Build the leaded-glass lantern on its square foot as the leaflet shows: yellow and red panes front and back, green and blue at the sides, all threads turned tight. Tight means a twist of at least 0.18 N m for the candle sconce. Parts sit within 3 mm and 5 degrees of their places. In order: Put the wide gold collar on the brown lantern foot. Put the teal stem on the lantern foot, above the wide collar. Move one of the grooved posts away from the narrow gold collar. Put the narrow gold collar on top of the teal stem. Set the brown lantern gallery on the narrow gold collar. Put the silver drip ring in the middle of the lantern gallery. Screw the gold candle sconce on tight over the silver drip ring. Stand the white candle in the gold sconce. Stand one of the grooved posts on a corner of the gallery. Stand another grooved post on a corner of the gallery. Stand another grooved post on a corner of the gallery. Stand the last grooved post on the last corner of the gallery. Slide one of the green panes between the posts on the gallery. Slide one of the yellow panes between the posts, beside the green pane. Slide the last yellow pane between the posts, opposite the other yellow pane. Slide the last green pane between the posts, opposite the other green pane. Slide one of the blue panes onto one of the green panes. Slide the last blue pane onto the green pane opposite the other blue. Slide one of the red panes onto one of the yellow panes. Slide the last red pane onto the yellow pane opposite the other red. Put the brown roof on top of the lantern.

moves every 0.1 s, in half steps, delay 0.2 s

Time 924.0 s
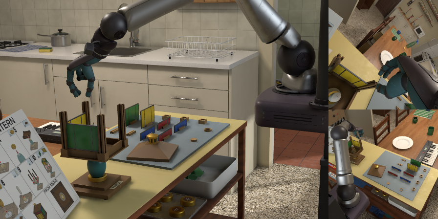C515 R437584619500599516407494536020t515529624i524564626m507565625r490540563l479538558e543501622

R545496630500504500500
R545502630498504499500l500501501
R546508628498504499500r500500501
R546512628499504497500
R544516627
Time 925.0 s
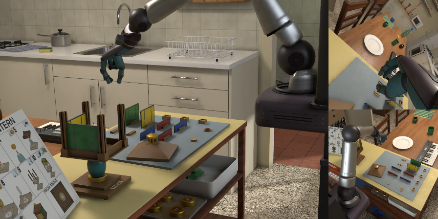C515 R456587675504599514409497541020t515529624i524564626m507565625r490540566l479539560e556492646

R544536623498504499500
R544540623
R542542622500504500500
R542548619500504500500
R541552616498504499500
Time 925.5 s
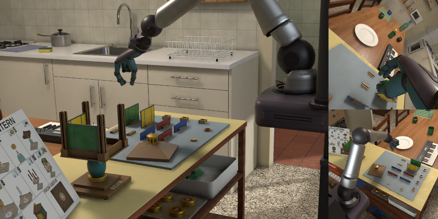C515 R465596703505599513410499543020t515529624i524564626m507565625r490540566l479539560e557494660

R542558615
R541564612500502500500
R539572606500502500500
R534580599500502500500
R530592585500502500500
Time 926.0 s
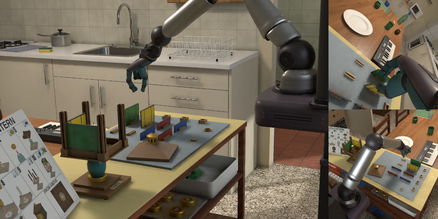C515 R473608729506599512411500545020t515529624i524564626m507565625r490540566l479539560e558502677

R524600568500502500500
R516592541
R508574518
R505544503
hold
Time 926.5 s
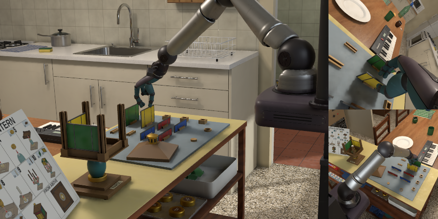C515 R478629745507599512411501547020t515529624i524564626m507565625r490540566l479539560e557517692

hold
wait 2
R500498500
Rt500505500i500494500m500495500
hold
Ri500494500m500495500
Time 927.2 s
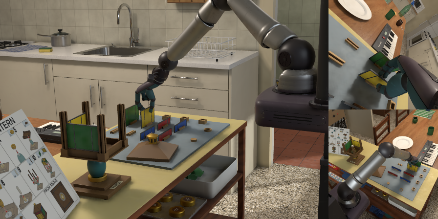C515 R478633745507599512411500547020t515529624i524564626m507565625r490540566l479539560e555520693

Rt500504500i500493500m500495500
Rt500504500i500494500m500495500
Rt500504500i500493499m500494500
Rt500504500m500494500
Rt500502499m499499499
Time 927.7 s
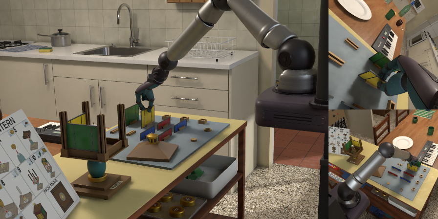C515 R478633745507599512411500547005t515536624i524555626m507557626r490540566l479539560e555521693

Rt501509497i498495498m499498498r500500498l500500498
Rt502516494i498492497m499495496r500500497
Rt502517493i497491496m500494496l501500497
Ri498490496m500493497r500500497
R502486497t502516494r500500497l501500498
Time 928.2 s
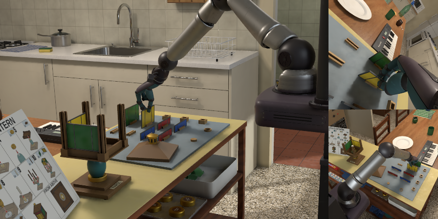C515 R478633745507599512412500547000t515538624i524553626m506553625r490540564l479539558e555521693

R500464491l500500498
R499438477m499494497r500500497l500500498
R497414452e520440463
R494406428r499500497l500500498
R490406410500498500500
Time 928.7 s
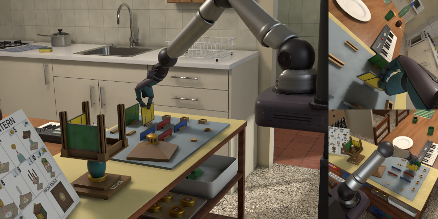C515 R478628744507599512412500547000t515538624i525551625m507553625r491540561l479539555e556517692

R488416397
R487424392500498500500r500501498l500501498
R487430388
R487436383500498500500
R488440381500498500500r500502499l500501499
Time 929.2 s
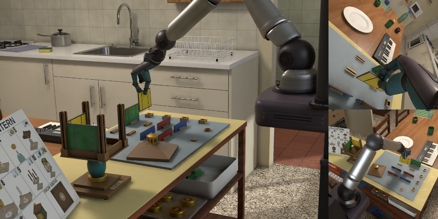C515 R476609725506599512411500546000t515538624i525551625m506553625r490540558l479540553e559501676

R486444380
R486446380502498501500
R487448379
R488450377
R488454377500498500500
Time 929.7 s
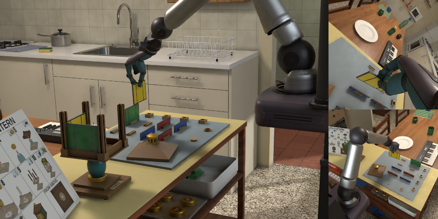C515 R472596698505599513410499545000t515538624i525551625m506553625r490542556l478541551e561491656

R486456376
R486458376499496502500
R486458376
R487460374e515492465
R486462373502498501500e510496469
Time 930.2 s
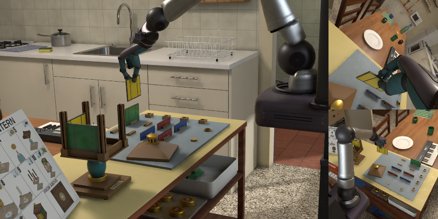C515 R469586671504599514410498543000t515538624i525551625m506553625r490542556l478541551e566486640

R487466374502496501500e505498471
R487466374
R486466373
R486468373500498500500
R487472371
